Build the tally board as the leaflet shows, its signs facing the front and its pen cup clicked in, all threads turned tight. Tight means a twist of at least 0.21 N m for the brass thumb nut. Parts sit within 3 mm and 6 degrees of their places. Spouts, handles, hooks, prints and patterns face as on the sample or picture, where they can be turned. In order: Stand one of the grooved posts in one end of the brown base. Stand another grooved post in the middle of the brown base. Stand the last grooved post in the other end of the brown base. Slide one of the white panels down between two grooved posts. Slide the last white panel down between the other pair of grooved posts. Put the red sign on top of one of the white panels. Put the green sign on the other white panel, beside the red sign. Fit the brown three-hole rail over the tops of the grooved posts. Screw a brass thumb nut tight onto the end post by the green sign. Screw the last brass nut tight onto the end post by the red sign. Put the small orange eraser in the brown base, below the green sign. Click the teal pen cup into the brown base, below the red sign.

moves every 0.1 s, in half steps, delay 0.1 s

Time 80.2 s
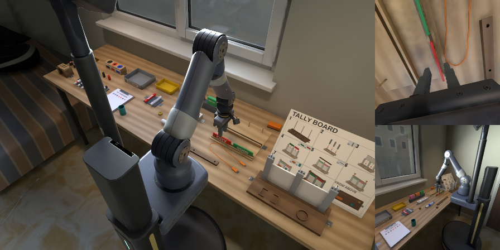C545 R533736470500600500437499422030e512600441

R500512497
R500524497500500500500
R500536497
R499540498
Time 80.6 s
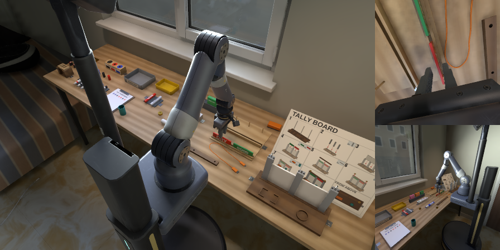C545 R533740469500600500437500422024e513602443

R499532498
R500520497
R502510499
hold
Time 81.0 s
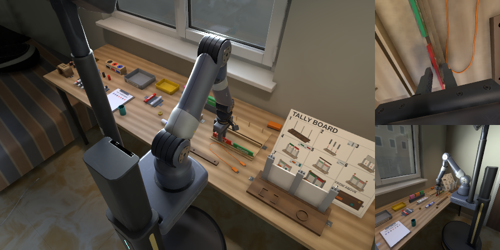C545 R533746469500600500437500422024e516607447

hold
R499498498
R499498498500500500476
hold
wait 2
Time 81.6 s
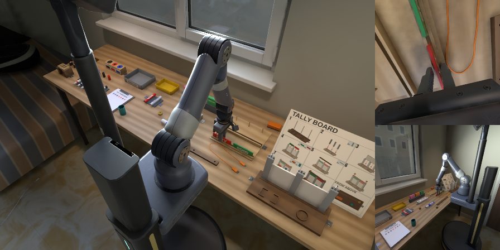C545 R533747469500600500437500422015e516608447

hold
hold
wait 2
R500486497
R500468497
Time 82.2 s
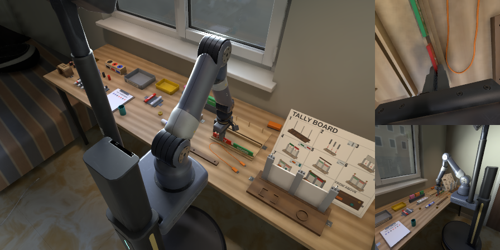C545 R533747469500600500437500422005e516608447

R505448496
R511434491
R522428486
R532432480
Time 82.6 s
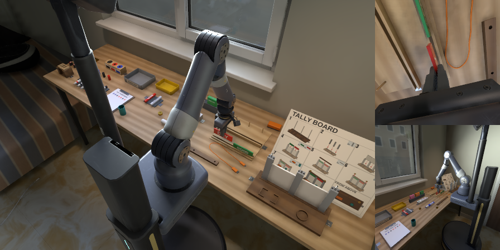C545 R534736469500600500437500422005e513600441

R545434473
R554436465
R565440459
R571444452
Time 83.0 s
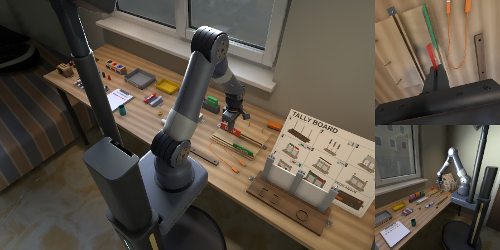C545 R543722463500600500437500422005e511593429

R578448444
R586450435
R588454428
R586458422
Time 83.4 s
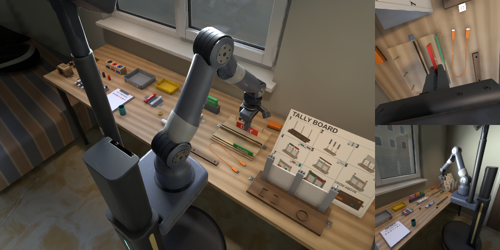C545 R560710451499600500437500422005e513590418

R584462419
R583466415
R579468410
R578468405
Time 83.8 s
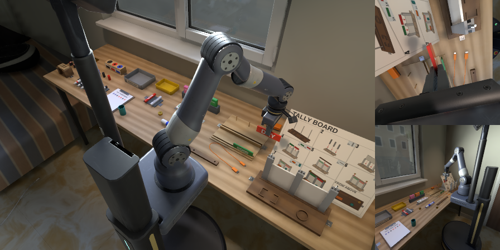C545 R579702434499600500437500422005e518590410

R573470402
R569472400
R565474398
R563478392
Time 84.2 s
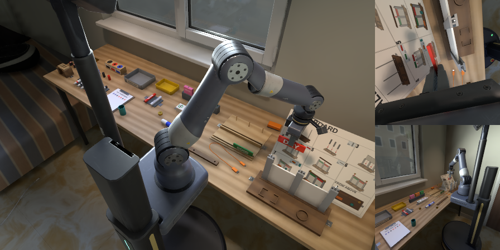C545 R594696415499600501437500422005e524592401

R554484394
R546492403
R537506418
R526520436
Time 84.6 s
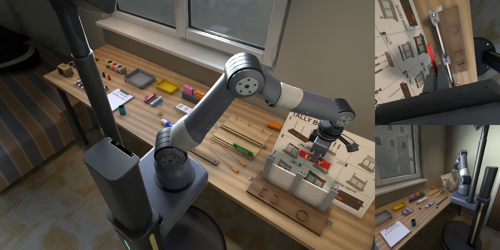C545 R608692390500600501437500422005e532597392

R516532462
R506540482
R499534496
R497522500
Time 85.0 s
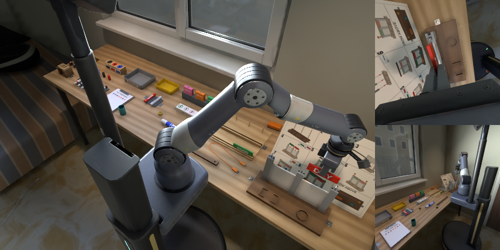C545 R612697381500600500437500422005e537602387

R498508501
hold
hold
hold
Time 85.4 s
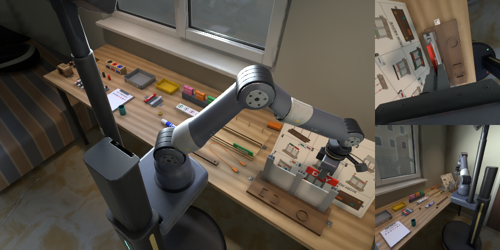C545 R612702380500600500437500422005e538603387

hold
hold
R497500502
hold
R497498502
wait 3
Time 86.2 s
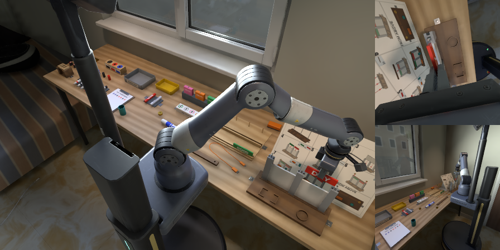C545 R612702381500600500437500422005e538602387

R500504500
R500508500
R497510500
R497510500
R498510501
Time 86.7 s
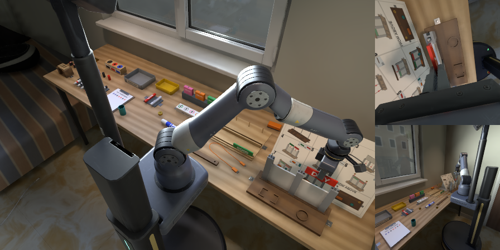C545 R612703381500600500437500422005e538603387

R498510501
R498510501
R500510500
hold
